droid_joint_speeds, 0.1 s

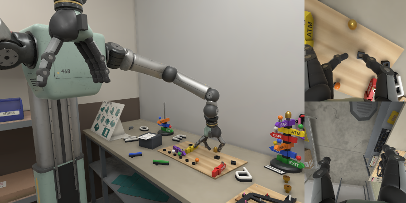R joints -37 142 61 119 -77 38 74, 445 -196 486, 0 0 -100, 0 100 0, 126, tips 0 -75 145, 23 74 147, 0 74 147, -23 74 147. L joints 51 65 -74 69 -67 -21 -83, 462 598 61, -3 24 -97, 99 10 0, 35, tips 0 27 145, 23 -101 131, 0 -26 146, -23 -102 129. Torso joints 936. Base. Camera 880 -448 485, -63 77 -13, 78 63 -4

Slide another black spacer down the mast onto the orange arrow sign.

[0.00, 0.00, 0.00, 0.00, 0.00, 0.00, 0.00, 0.00, 0.000, 0.000, 0.000, 0.000, 0.000, 0.000, 0.000, 0.000, 0.000, 0.000, 0.000, 0.000, 0.06, -0.14, -0.06, -0.11, 0.05, -0.11, -0.25, 0.72, 0.000, 0.000, 0.000, 0.000, 0.000, 0.000, 0.000, 0.000, 0.000, 0.000, 0.000, 0.000, 0.000, 0.000, 0.000, 0.00]
